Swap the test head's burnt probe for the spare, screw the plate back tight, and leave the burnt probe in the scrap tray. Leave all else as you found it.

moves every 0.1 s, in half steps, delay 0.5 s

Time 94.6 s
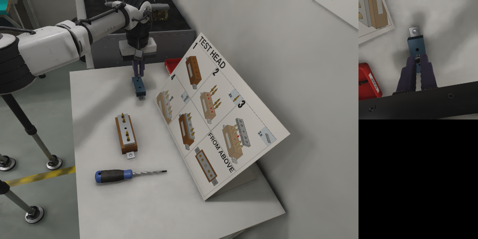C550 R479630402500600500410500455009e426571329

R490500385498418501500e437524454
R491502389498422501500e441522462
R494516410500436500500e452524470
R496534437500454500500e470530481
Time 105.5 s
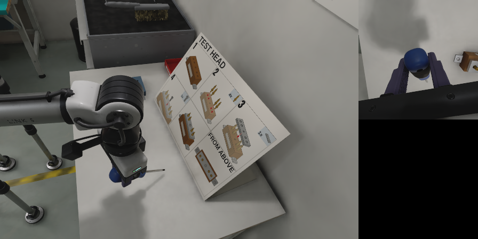C550 R485619301484598485432500574032e408570314

R505520495e505504503
R502514500e500502500
R500510500
hold
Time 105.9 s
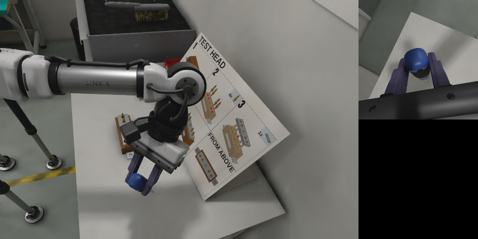C550 R494613293468580449415499552032e423569326

hold
R503512505514500493508
R507514512526500486500
R510516519537500482500
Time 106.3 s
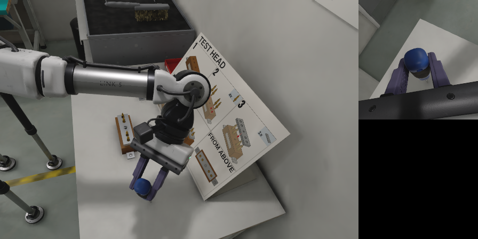C550 R495615292468576444413500549032e424569327

R513518524542498479500
R511518521542498479500
R512518519542500479500
R510518519542500479500
